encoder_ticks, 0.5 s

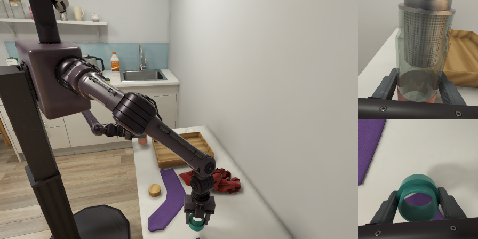R joints 41 88 -89 71 -43 12 -147, 268 -646 80, 0 0 -100, 71 -70 0, 63. L joints 24 30 -98 79 52 -9 -132, 468 21 76, 86 -44 -24, -46 -89 0, 61. Torso joints 885. Base. Camera -145 -933 794, 62 63 -47, 73 -69 5
2513,3046,1038,2850,1554,2189,376,63,2325,2386,929,2942,2640,1943,547,61,885,0,0,2048

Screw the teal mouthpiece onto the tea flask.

2528,3087,1065,3004,1522,2104,358,54,2324,2386,929,2942,2641,1944,547,52,885,0,0,2048
